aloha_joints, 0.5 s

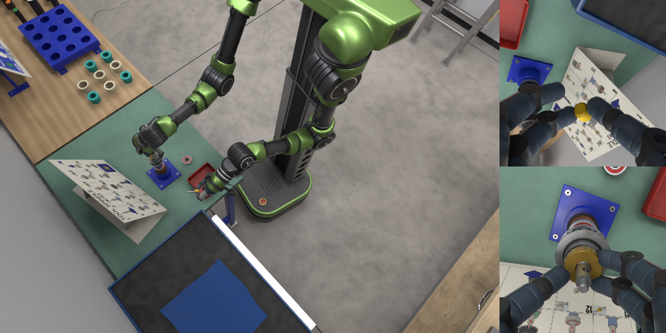R joints -21 24 77 -38 -89 -109, 622 -85 1051, 0 0 -100, -60 80 0, 19, tips 0 -20 144, 12 21 146, -12 13 145. L joints -4 -14 126 -18 -52 -126, 525 183 1130, 51 -27 -82, 75 61 26, 12, tips 0 12 146, 12 -24 147, -12 -11 147. Torso joints 832. Base. Camera 592 595 2257, -23 -33 -92, -86 51 3
[-0.075, -0.247, 2.207, -0.318, -0.906, -2.194, 0.10, 0.000, 0.012, 0.146, 0.012, -0.024, 0.147, -0.012, -0.011, 0.147, -0.367, 0.421, 1.344, -0.667, -1.546, -1.900, 0.15, 0.000, -0.020, 0.144, 0.012, 0.021, 0.146, -0.012, 0.013, 0.145, 0.832, 0.000, 0.000, 0.000]

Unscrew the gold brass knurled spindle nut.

[-0.076, -0.248, 2.209, -0.320, -0.906, -2.192, 0.00, 0.000, 0.004, 0.143, 0.012, -0.024, 0.147, -0.012, 0.001, 0.143, -0.339, 0.341, 1.468, -0.519, -1.329, -2.290, 0.03, 0.000, 0.013, 0.127, 0.012, -0.010, 0.133, -0.012, -0.007, 0.134, 0.832, 0.000, 0.000, -0.001]
